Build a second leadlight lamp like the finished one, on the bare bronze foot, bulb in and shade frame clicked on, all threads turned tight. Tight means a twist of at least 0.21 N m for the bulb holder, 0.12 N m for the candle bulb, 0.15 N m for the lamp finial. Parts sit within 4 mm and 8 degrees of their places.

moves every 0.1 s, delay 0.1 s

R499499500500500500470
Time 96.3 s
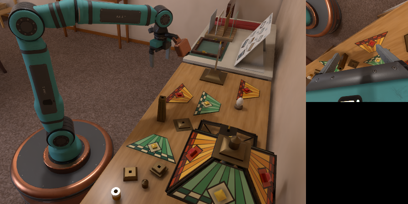C538 R509648518500600500567500574110

R498500497500502499500
R496501491500505499500
R492503482500511497500
R489506472501517496500
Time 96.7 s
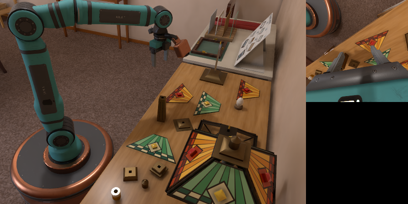C538 R509648516500600500569500572080

R486508465501521495500
R485509460501523495500
R484509458501523495500
R483509456502523494500
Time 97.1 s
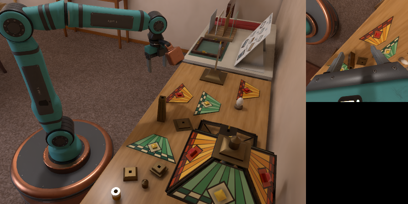C538 R505651505505600501584495554080

R483508454502524494500
R482508453502524494500
R482507452503524495500
R481507451503524495500
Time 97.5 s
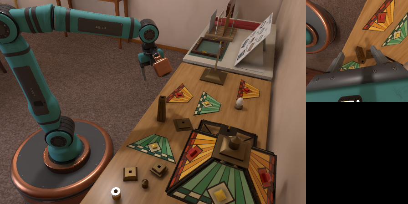C538 R500654490512599501595488530080

R481506449503524495500
R480506448503523495500
R480506446504523495500
R479506445504523494500
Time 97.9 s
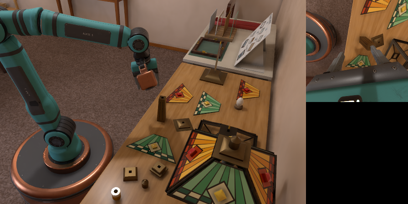C538 R495657473518598502598482503080

R479506443505524495500
R478505442505523495500
R478505439505523495500
R477505437505523495500
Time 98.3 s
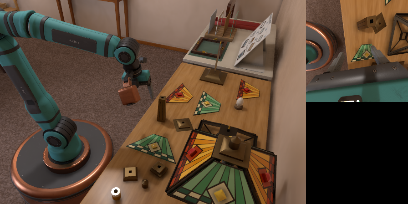C538 R488659455524597503594477476080

R477507437506523495500
R478507438506523495500
R479509442507523495500
R481509445507523495500
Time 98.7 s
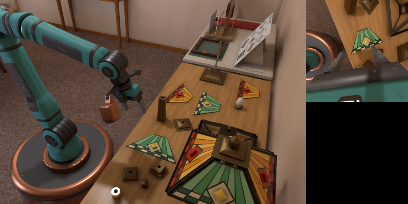C538 R482661437530595503585475453080

R483510448507523495500
R484511451508523496500
R486513455508523496500
R487514459509522496500
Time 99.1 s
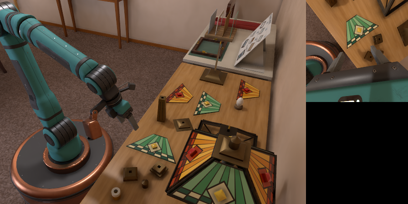C538 R476665417536593504566477429080

R490515463509522495500
R491515466509522495500
R493517468510522495500
R493520469510522496500
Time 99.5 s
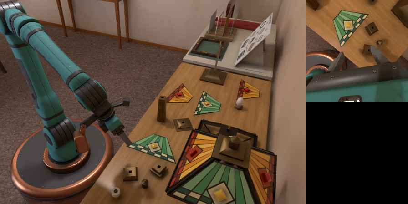C538 R474670405542591504545483412080

R494524468511521496500
R494528466511521496500
R495533467510520496500
R498539470509517496500
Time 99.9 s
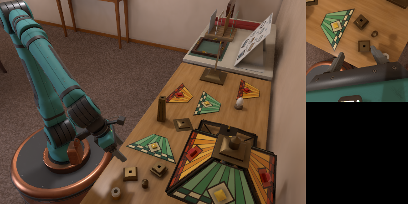C538 R472678394547588505522493403080

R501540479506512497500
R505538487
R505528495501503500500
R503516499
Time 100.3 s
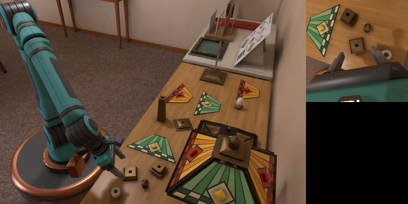C538 R473691387551586504509500400080

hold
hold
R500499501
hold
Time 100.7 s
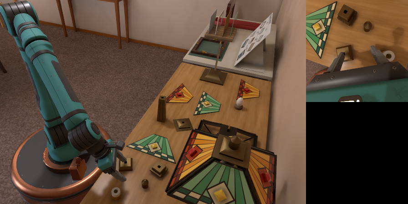C538 R473694387550586504508500400080

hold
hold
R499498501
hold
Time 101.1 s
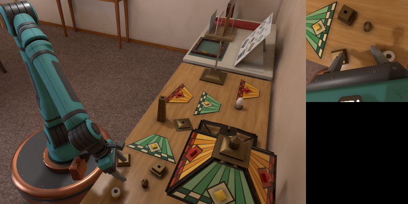C538 R473694387550586504508500400080

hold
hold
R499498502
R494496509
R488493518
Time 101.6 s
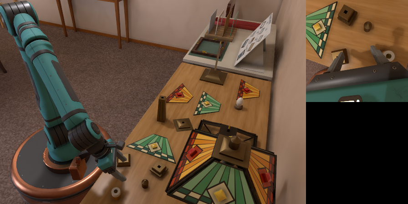C538 R473694387550586504508500400080

R479490533
R474489544
R478497543
R487507534
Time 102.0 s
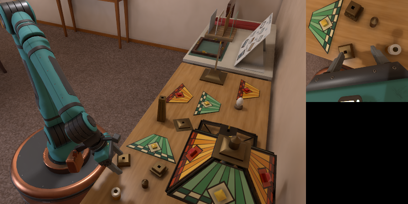C538 R468692395550586504508500400080

R495511519
R499507509
hold
hold
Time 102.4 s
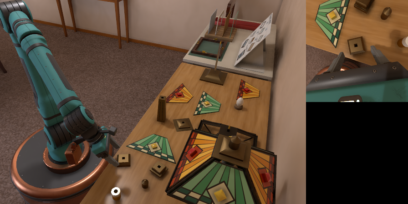C538 R465694404550586504508500400080

hold
R502507501
R505515501
R507521501
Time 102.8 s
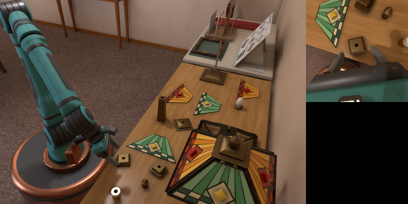C538 R465694404550586504508500400080

R507520500
R504514501500500499500
hold
hold
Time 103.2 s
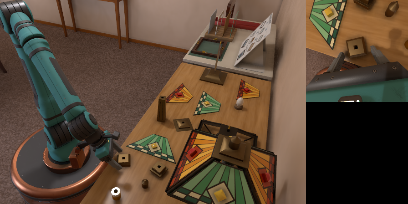C538 R467701404550586504508500400080

R499499500500500500460
R500499500500500500460
R500499500500500500460
R500499500500500500490
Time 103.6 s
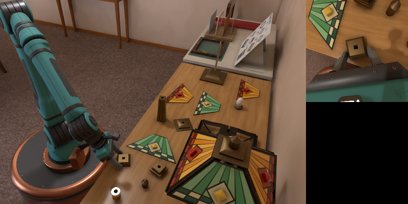C538 R467702404551586504508500400055

R499499500500500500490
R499499500500500500490
hold
hold
R500499501
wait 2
R500489501
R502478503500499500500
R510464513500497500500
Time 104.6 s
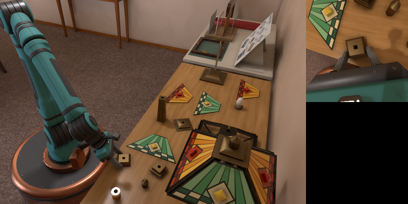C538 R467701404551586504508500400055

R520457525500494501500
R530454536499492501500
R535455543499491502500
R538457546500490501500
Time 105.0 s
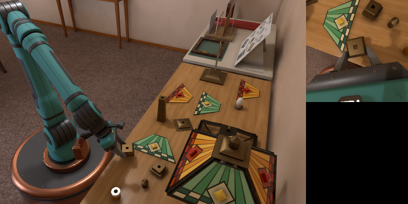C538 R472689410549587506513500401055

R540458548500489501500
R540460549500487501500
R541461550500487501500
R541463551500487501500
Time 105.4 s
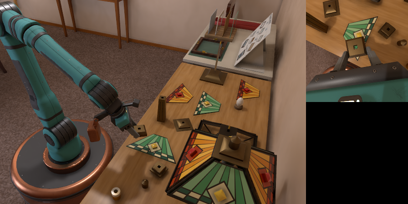C538 R485676425546588511524499403055

R542465552500487501500
R542468553500488501500
R543470554500488501500
R543472555501489500500
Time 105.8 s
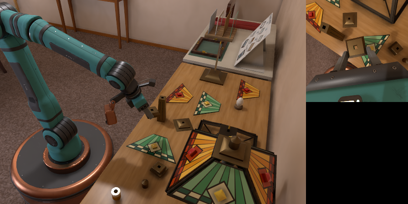C538 R498665442542589516538499407055

R544473555501489500500
R544474555501490500500
R544474555501490500500
R544475556501491500500
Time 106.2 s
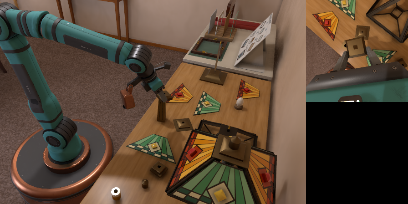C538 R512656459539590521548499412055

R543477556501491500500
R543477556501491500500
R544478556501491499500
R544478556501492499500
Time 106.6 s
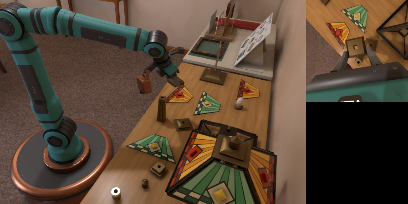C538 R526649477536590525557500418055

R544479556501492499500
R544479556502493499500
R544480556502493499500
R544480556502493499500
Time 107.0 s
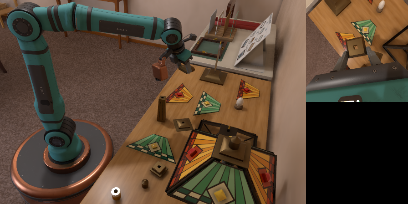C538 R540642496534590528564500423055

R544481556501492499500
R544481556501492499500
R544482556501492499500
R544482557502491499500
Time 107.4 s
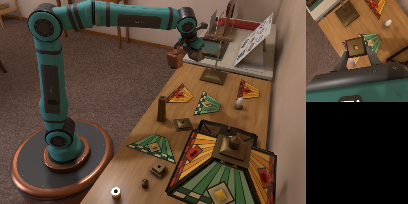C538 R554637514532590531570500429055

R544483557502491499500
R544485557502490499500
R543486557502489498500
R544488557502488498500
